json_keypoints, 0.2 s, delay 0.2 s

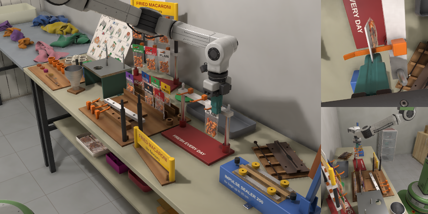R 788 -305 196, 0 0 -100, 98 20 0, 1. Base. Camera 41 -1386 882, 39 80 -46, 90 -44 -2
{"arm": {"points": [788.0, -304.7, 316.3, 778.0, -307.3, 196.3, 798.4, -303.2, 196.3]}, "base": [0.0, 0.0, 0.000]}

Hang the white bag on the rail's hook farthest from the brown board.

{"arm": {"points": [788.0, -304.9, 316.1, 770.6, -308.9, 196.1, 805.8, -301.8, 196.1]}}
